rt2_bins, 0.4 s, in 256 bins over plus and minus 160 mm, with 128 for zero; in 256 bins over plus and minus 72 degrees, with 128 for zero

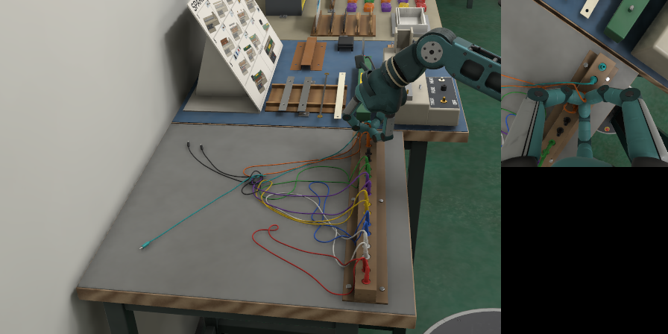R 378 -138 42, 17 -26 -95, -99 -5 -16, 0, tips 0 -9 136, 8 5 136, -6 3 136. Base. Camera 411 978 677, 16 -83 -54, -99 -16 -6

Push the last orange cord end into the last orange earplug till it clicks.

0 128 127 125 128 128 128 243 128 130 127 126 127 126 129 128 126 128 128 128
